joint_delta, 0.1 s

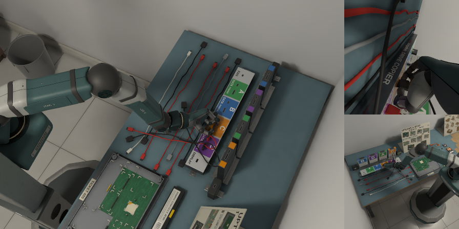R joints 57 78 86 -52 -70, 407 -583 40, -12 -86 -50, 99 -15 2, 8, tips 14 31 106, 18 63 108, 6 45 62. Torso joints 768. Base. Camera -199 -755 1431, 39 23 -89, 38 -92 -7

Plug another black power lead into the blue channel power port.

R500499501500500503t500497500i500503500m500501500
